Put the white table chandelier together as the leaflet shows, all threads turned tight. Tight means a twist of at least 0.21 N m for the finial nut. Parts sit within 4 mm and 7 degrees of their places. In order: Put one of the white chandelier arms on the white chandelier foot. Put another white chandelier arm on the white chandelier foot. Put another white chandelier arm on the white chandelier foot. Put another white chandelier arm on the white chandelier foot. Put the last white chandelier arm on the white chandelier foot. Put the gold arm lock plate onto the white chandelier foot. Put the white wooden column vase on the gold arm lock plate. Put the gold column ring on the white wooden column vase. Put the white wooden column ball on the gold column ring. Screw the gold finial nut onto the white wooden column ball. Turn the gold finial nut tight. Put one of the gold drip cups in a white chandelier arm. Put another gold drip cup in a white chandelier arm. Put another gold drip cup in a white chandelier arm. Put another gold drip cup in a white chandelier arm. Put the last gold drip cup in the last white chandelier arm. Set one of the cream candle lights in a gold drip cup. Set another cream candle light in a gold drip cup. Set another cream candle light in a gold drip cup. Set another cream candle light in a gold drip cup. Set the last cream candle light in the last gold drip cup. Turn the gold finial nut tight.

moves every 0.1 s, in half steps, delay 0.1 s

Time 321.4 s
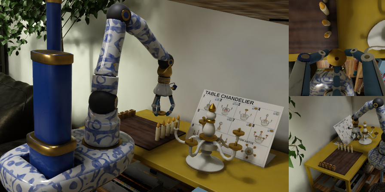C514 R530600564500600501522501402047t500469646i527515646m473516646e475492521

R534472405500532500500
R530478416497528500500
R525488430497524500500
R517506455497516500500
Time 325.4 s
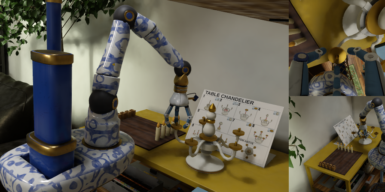C514 R546602543501600500494500400058t500464647i532518646m468518647e480494524

R490468526500492500500t500503499i497499499m503498499
R481490546500484500500t500506498i492496498m508495498
R472506570500478500500t500503500i497498500m503498500
R466512582501474502500t500503500i498498500m503499500
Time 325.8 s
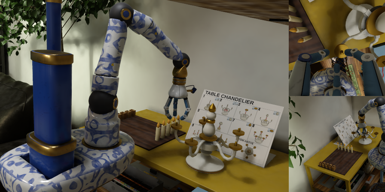C514 R543598551501600500503500400041t500471646i525515645m475514645e477493524

R464516589501472502500t500506499i493496498m507496498
R463516590501470502500t500501500i500500501m501500500e491512546
R463518590501470502500t500504499i496498499m504497499e491514549
R464524586500472500500t500497501i503502502m497502502
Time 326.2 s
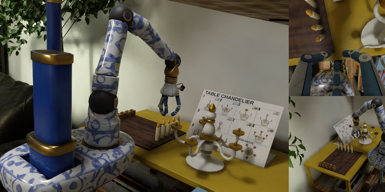C514 R534601570500600500524500403033t500476646i521512645m479512645e476496533

R473540571502474499500i502501501
R481556552503476500500
R489552527501484502500
R495540509501492502500
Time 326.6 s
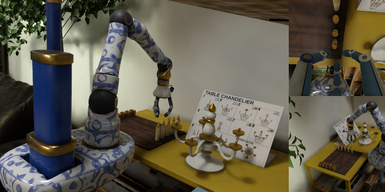C514 R528612584500600500543500410037t500473646i523513646m477513647e477500544

R498520501503496500500
R502506499
hold
hold
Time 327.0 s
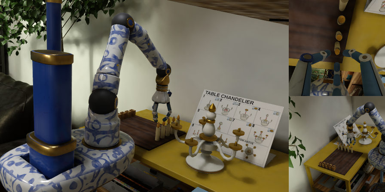C514 R528615584500600501544501410038t500473646i523513646m477513647e478501545

R502512499
R502526499499500498500
R500540500
R500550500
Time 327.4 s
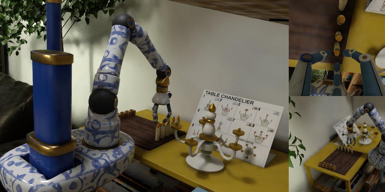C514 R529619584501600500544500410038t500473646i523513646m477513647e479503548

R502554499
R500554500
R500544500
R500532500
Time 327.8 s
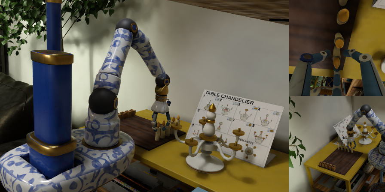C514 R528631584500600500544500410038t500473646i523513646m477513647e483508554

R499516498
hold
hold
Rt500502500i498499500m503498500
